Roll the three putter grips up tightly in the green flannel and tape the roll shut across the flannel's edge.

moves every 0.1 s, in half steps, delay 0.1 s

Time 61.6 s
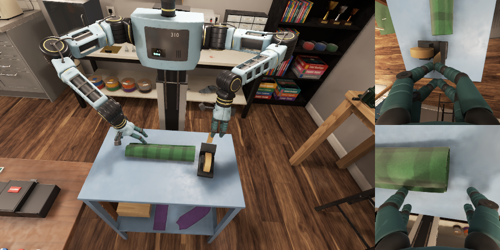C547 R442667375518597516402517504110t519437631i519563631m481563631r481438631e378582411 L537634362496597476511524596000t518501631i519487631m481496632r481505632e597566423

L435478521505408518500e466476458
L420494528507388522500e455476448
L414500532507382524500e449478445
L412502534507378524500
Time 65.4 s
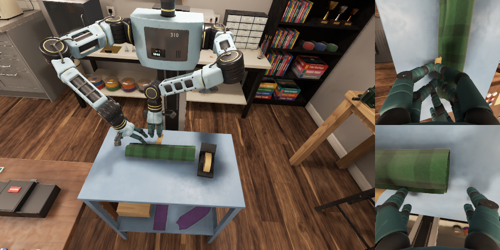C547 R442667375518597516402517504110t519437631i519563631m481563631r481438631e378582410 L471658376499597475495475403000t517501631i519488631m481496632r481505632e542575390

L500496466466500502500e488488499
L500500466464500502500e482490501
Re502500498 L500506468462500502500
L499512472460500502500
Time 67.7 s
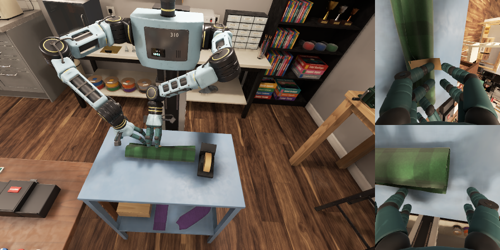C547 R442667375518597516402517504110t519437631i519563631m481563631r481438631e378582410 L470656361497577436496436423016t518516631i519485631m481486631r481514631e536573390

L500512496t500498500
L502510500
L502504504
L503494510
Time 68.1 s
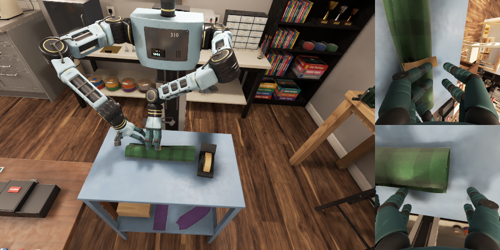C547 R442667375518597516402517504110t519437631i519563631m481563631r481438631e378582410 L470658359497577436496436423019t519518631i519483631m481483631r481517631e536574390

L503486518
L502496530
L502512538
L504524544
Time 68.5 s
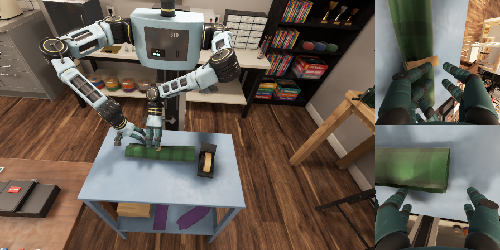C547 R442667375518597516402517504110t519437631i519563631m481563631r481438631e378582410 L470657361497577436496436423018t518517631i519483631m481483631r481517631e536574390

L504528544
L504528538
L503526528
L501522514e488510501
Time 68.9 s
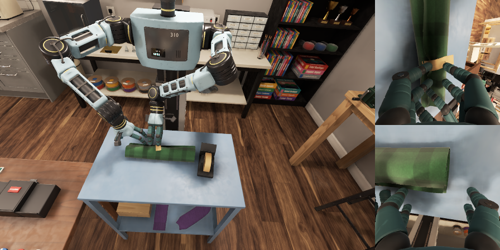C547 R442667375518597516402518504110t519437631i519563631m481563631r481438631e378582410 L470662369497577436496436423018t518517631i519483631m481483631r481517631e535578390

L502518500
hold
hold
L502490508
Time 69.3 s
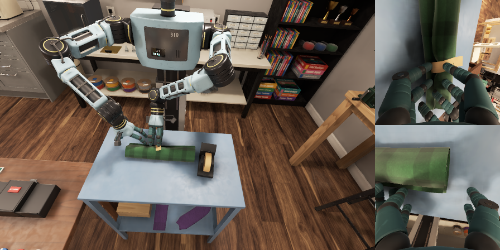C547 R442667375518597516402518504110t519437631i519563631m481563631r481438631e378582410 L470665370497577436496436423018t518517631i519483631m481483631r481517631e533579390

L501480518
L503474524
L503474522
L503482514
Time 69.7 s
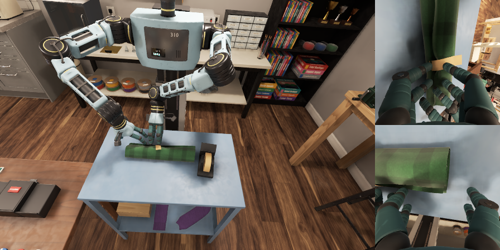C547 R442667375518597516402518504110t519437631i519563631m481563631r481438631e378582410 L470663372496577436496436423018t518517631i519483631m481483631r481517631e533578390

hold
hold
hold
R496474504 L497496488496500500500
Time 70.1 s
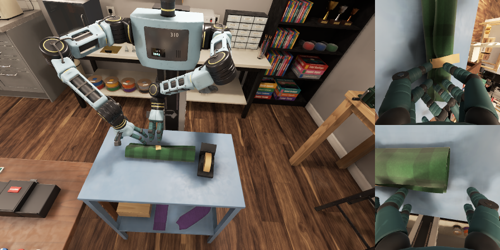C547 R442667375518597516402517504110t519437631i519563631m481563631r481438631e378582410 L471660373497577436496436423018t518517631i519483631m481483631r481517631e534577390

R488450503 L493494474492500500500
R478428507498500502500 L492498464490500501500
R469418512496500504500 L492506468
R453412524492500510500 L495512478
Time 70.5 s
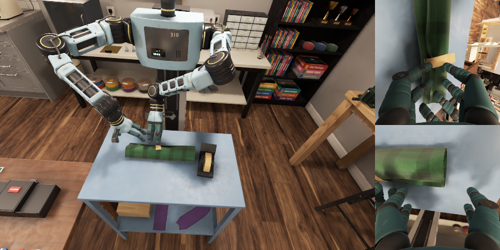C547 R440661375518597516402517504110t519437631i519563631m481563631r481438631e375579412 L470660369497574433496433426018t518517631i519483631m481483631r481517631e533577390

R436408535487502515500 L497514490498500500500
R426410542483502521500 L500514498
R424412544483502521500 L502514500
R434426539485502519500 L502510502
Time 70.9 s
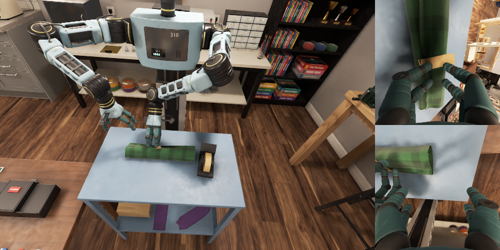C547 R429645380511599508401510504110t519437631i519563631m481563631r481438631e366572423 L468662366497573432496432427018t518517631i519483631m481483631r481517631e532579390

R450442530489500515500
R471466517 Li500499501
R488484507500500506500e495488510
Li500498501
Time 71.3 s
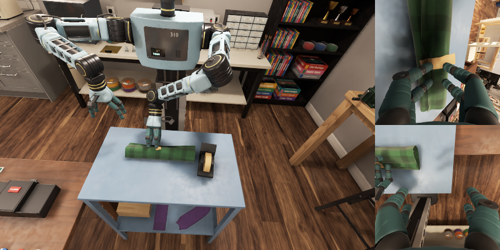C547 R419634385501600499400501504110t519437631i519563631m481563631r481438631e360569433 L468664366497573432496432427017t518517631i519484631m481483631r481517631e532580390

hold
hold
L502502504496500500500
L502504504494500502500i500498501
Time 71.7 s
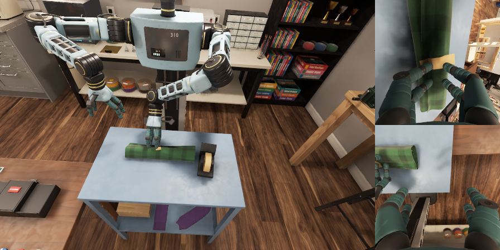C547 R419633385500600500400500504110t519437631i519563631m481563631r481438631e360568433 L468664366497573432496432427017t518517631i519484631m481483631r481517631e532580390

L502506506492500502500
L502506506492500502500i500497501
hold
hold
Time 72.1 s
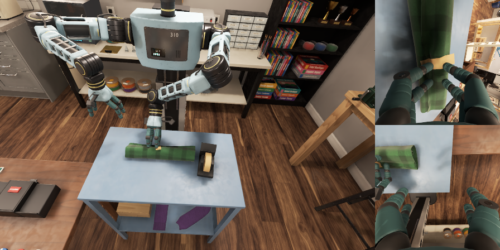C547 R419633385500600500400500504110t519437631i519563631m481563631r481438631e360568433 L468664367496570429497429430017t518517631i519485631m481484631r481517631e531581391

Li500495501
L502502502m500498501
Li500494501
hold
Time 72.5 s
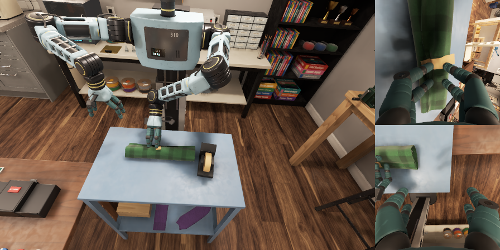C547 R419633385500600500400500504110t519437631i519563631m481563631r481438631e360568433 L468665367496569428497428431016t518517631i519485631m481484631r481517631e530581391

Li500493502m500497501
hold
L502498502502500500500i500493502
L504486500508500500500m500496501e504480498
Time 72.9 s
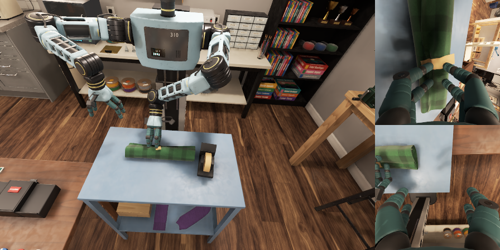C547 R419633385500600500400500504110t519437631i519563631m481563631r481438631e360568433 L468665367496570428497428431017t518517631i519485630m481484631r481517631e530581391

L506474498518500499500i500493502e516470497
L508470494536500498500m500498500
L510476493556500497500i500501500m500501500
L511482487574500496500i500504499
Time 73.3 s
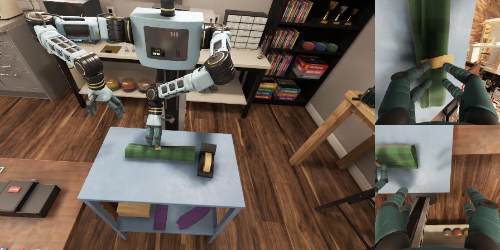C547 R419633385500600500400500504110t519437631i519563631m481563631r481438631e360567433 L469661366498579439496439421023t518517631i519478632m481481631r481517631e533577390

L509486482584500496500
L505490478574500500500i500503499
L501496478558500501500
L501504484538500502500
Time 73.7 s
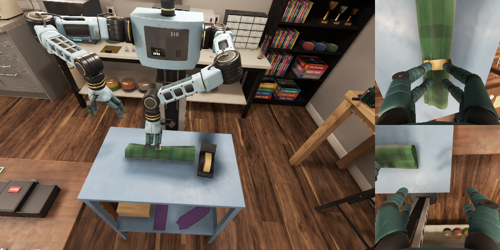C547 R419633385500600500400500504110t519437631i519563631m481563631r481438631e360567433 L471660364500598481495481402019t518517631i519482631m481482631r481517631e540576390

L501508490522500501500
L502512494510500501500
L502514498
hold
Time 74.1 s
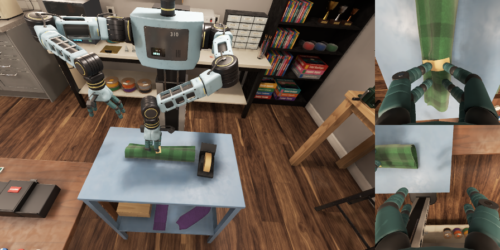C547 R419633385500600500400500504110t519437631i519563631m481563631r481438631e360567433 L470661361499600495495495400019t518517631i519482631m481482631r481517631e538579390

hold
hold
Lr500502501
hold
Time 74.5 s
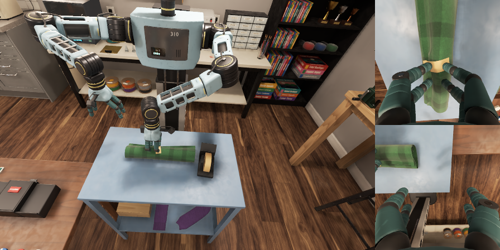C547 R419633385500600500400500504110t519437631i519563631m481563631r481438631e360567433 L470662361499600495496494400018t518517631i519482631m481482631r481516630e538580390

Lt500500501
Lr500502502
hold
hold
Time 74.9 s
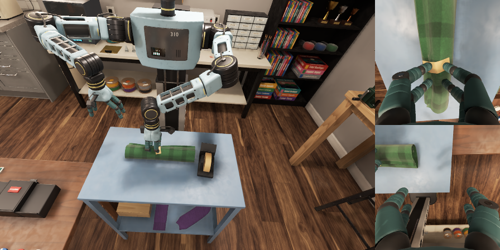C547 R419633385500600500400500504110t519437631i519563631m481563631r481438631e360567433 L470662361499600495496494400019t518517631i519482631m481482631r481516631e538580390

Lr500503501
hold
L502498502t500511500i500491500m500490500r500514501
L504486502t500514500i500490500r500517500
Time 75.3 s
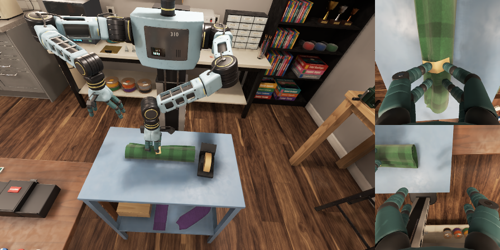C547 R419633385500600500400500504110t519437631i519563631m481563631r481438631e360567433 L470662361499600495495495400019t518517631i519482631m481482631r481517631e538580390

L504472502t500515499r500517499
L508458502t500504499i500495500r500505499
L510454503t500499500r500498500
L514454503t500497500r500495500
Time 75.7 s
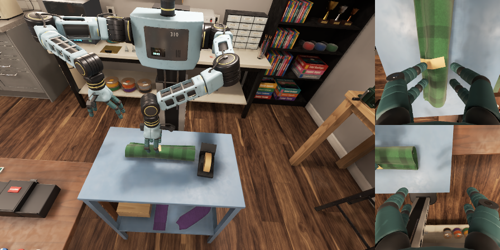C547 R419633385500600500400500504110t519437631i519563631m481563631r481438631e360567433 L471657361499600495495495400042t518531631i519473631m481473632r481533631e539578390

L512464503
L508478502
hold
hold
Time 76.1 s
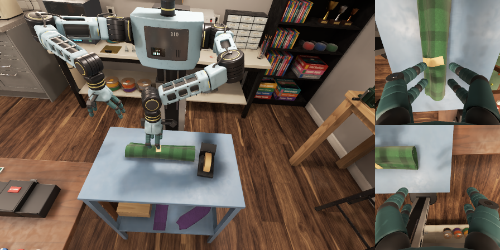C547 R419633385500600500400500504110t519437631i519563631m481563631r481438631e360567433 L472651361499600495495495400040t518529631i519472631m481473632r481528631e542574390

hold
L497510516476504501500
L492520532450506503500
L488532547426510506500
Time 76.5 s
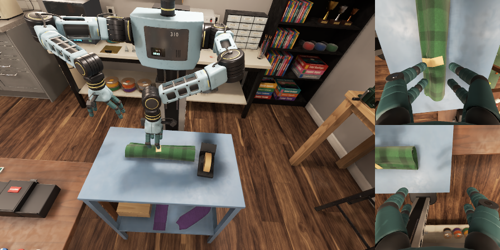C547 R419633385500600500400500504110t519437631i519563631m481563631r481438631e360567433 L472652362500599487494487401040t518529631i519472631m481473632r481528631e542574390

L483536555417510508500
L483538549423510508500
L486536535435508509500
L491532520452504508500
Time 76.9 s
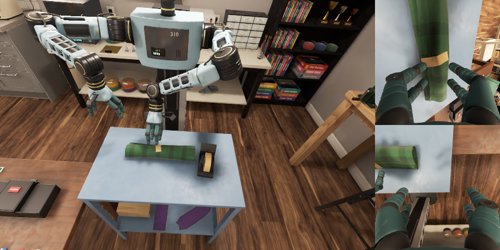C547 R419633385500600500400500504110t519437631i519563631m481563631r481438631e360567433 L469658370494582444490443418040t518528631i519472631m481473631r481528631e538572390

L496528508468502506500
L498520498482500503500
L500514494492500502500
L503510490
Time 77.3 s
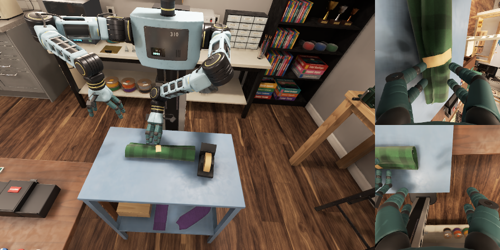C547 R419633385500600500400500504110t519437631i519563631m481563631r481438631e360567433 L468663370491570429491428431040t518528631i519472631m481473631r481528631e531578390

L502510492
L502506494
hold
hold
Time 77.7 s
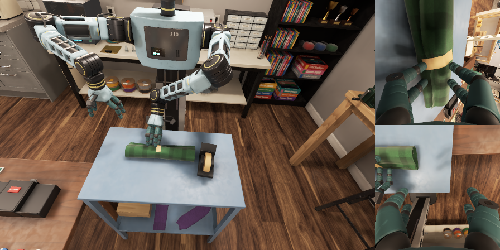C547 R419633385500600500400500504110t519437631i519563631m481563631r481438631e360567433 L468665369491570429491428431040t518528631i519472631m481473631r481528631e531580391

hold
L502500498
L500502496
L502502496
hold
L502500500
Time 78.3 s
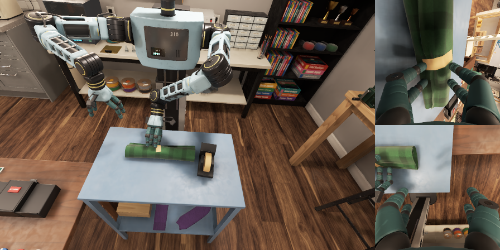C547 R419633385500600500400500504110t519437631i519563631m481563631r481438631e360567433 L468665368491570429491428431040t518528631i519472631m481473631r481528631e531580391

hold
hold
L505476516t500505500i500493500m500494500r500506500e502480498
L516452531502502500500t500510500i500487500m500489500r500510500e514462497
L544434538516504497500t500509500i500489500e554434497
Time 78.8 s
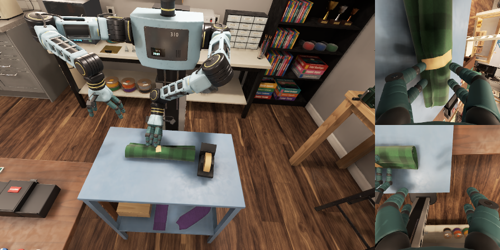C547 R419634385500600500400500504110t519437631i519563631m481563631r481438631e360568433 L468663369491570429491428431045t518531631i519470631m481470632r481530631e531579390

L576426540534506492500i500494500
L602422537549510488500
L616420536555512487500
L620420536557512489500e651416558
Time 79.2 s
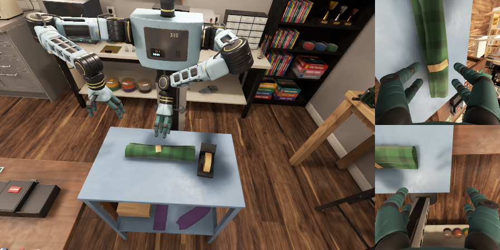C547 R419633385500600500400500504110t519437631i519563631m481563631r481438631e360568433 L482650376492583445484444418060t518538631i519462631m481462631r481538631e546566391

L618422538557512489500
L616422538557512489500
L614424536557512487500
L603434531553510489500
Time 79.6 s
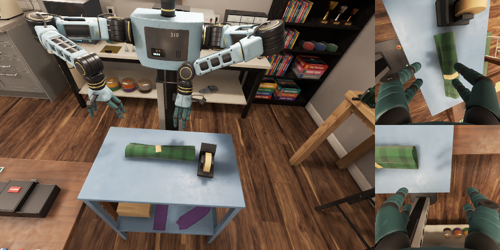C547 R419633385500600500400500504110t519437631i519563631m481563631r481438631e360568433 L503637383496597476475476406060t518538631i519462631m481462631r481538631e572553403

L583446526542510492500
L551466519528506495500
hold
hold
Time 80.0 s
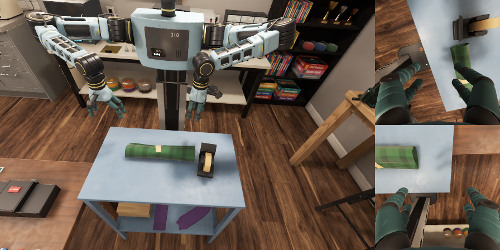C547 R419633385500600500400500504110t519437631i519563631m481563631r481438631e360568433 L516629387499600499470498405060t518538631i519462631m481462631r481538631e586553413

hold
hold
hold
hold
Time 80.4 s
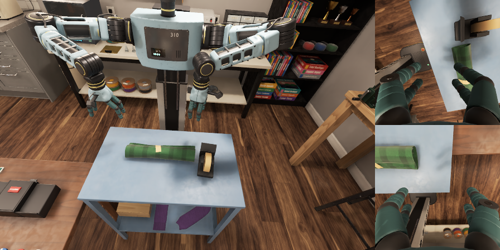C547 R419633385500600500400500504110t519437631i519563631m481563631r481438631e360568433 L516628387500600500470500405060t518538631i519462631m481462631r481538631e586553413

hold
L500498504
hold
hold
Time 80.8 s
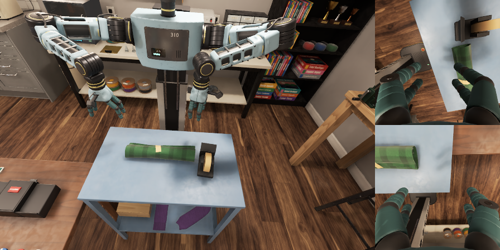C547 R419633385500600500400500504110t519437631i519563631m481563631r481438631e360568433 L516628387500600500470500405060t518538631i519462631m481462631r481538631e586553413

hold
hold
hold
hold
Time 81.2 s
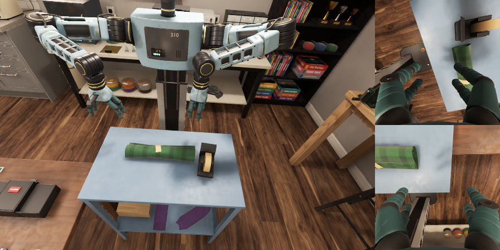C547 R419633385500600500400500504110t519437631i519563631m481563631r481438631e360568433 L516628387500600500470500405060t518538631i519462631m481462631r481538631e586553413

done
